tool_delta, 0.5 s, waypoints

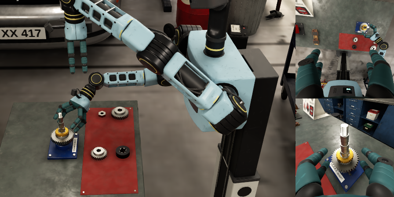R -304 1165 1403, -52 50 -69, -80 0 60, 80, tips 19 -48 131, 19 48 131, -19 47 131, -19 -48 131. L -200 721 1190, 0 100 0, -16 0 99, 112, tips 19 66 131, 19 -66 131, -19 -66 131, -19 66 131. Base. Camera 1278, 2 59 81, 100 -3 0

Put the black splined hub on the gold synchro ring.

R461445442501469499483t500508500i500490500m500490500r500508500 L499501500500500500500 B500500500
